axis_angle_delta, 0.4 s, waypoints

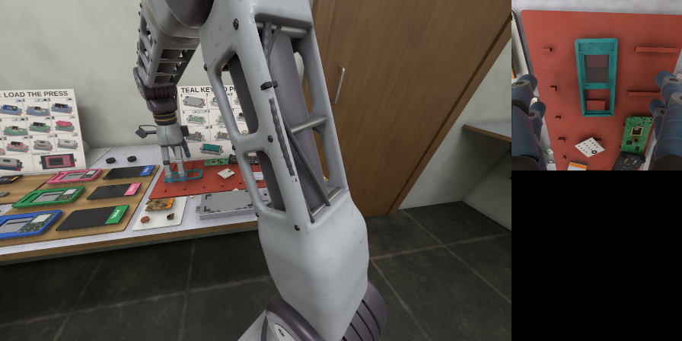R 853 5 58, 0 -1 -100, 88 -48 1, 126, tips 18 -75 147, 18 74 147, -18 73 147, -18 -73 147. Base. Head -41 34. Camera 313 132 368, 63 -54 -56, -66 -76 0

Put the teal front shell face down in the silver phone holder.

position: 0.0 -0.2 -0.2; rotation: 0.95 -0.32 -0.05 0.2; thumb: 0.0 0.2 0.0; index: 0.0 -0.1 0.0; middle: 0.0 -0.1 0.0; ring: 0.0 0.1 0.0
base: 0.0 0.0 -0.1
head: 0.6 0.5
